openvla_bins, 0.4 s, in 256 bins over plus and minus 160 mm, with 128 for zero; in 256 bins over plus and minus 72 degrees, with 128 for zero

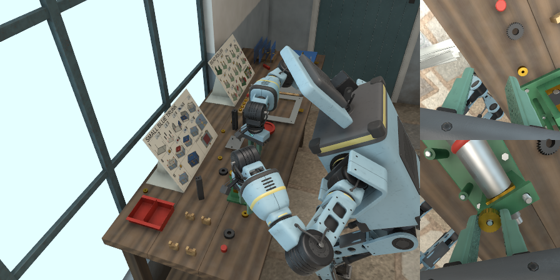R 190 51 1413, 8 78 62, -74 -38 56, 26. L 122 220 1129, 8 78 62, -41 -54 74, 42. Base. Camera 1083, -7 -78 -62

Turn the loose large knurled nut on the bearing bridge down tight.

128 128 128 134 196 182 36 128 128 128 128 128 128 97 128 128 128
